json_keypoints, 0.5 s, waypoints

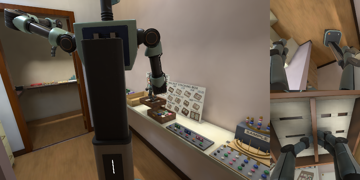R 459 -287 147, 6 3 -100, 85 53 7, 4, tips 0 -10 145, 12 10 147, -12 10 146. L 385 488 612, 0 0 -100, 0 -100 0, 126, tips 0 75 145, 12 -74 147, -12 -74 147. Base. Camera -713 -155 569, 96 3 -26, 2 -100 -5
{"right": {"points": [452.4, -291.2, 266.7, 449.5, -293.5, 146.2, 469.4, -281.1, 147.7], "thumb": [0.0, -10.4, 144.6], "index": [11.5, 10.0, 146.8], "middle": [-11.5, 10.4, 146.3]}, "left": {"points": [385.5, 488.5, 732.1, 385.3, 415.3, 612.2, 385.3, 561.4, 612.0], "thumb": [0.0, 75.1, 145.4], "index": [11.5, -74.1, 146.5], "middle": [-11.5, -74.1, 146.5]}, "base": [0.0, 0.0, 0.000]}

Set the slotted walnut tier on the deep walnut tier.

{"right": {"points": [371.0, -351.6, 264.8, 368.8, -352.7, 144.4, 385.9, -342.4, 145.7], "thumb": [0.0, 16.8, 127.8], "index": [11.5, -13.9, 134.4], "middle": [-11.5, -11.6, 135.0]}, "left": {"points": [385.1, 488.5, 732.2, 384.8, 415.3, 612.3, 384.8, 561.4, 612.1]}, "base": [0.1, 0.0, 0.000]}
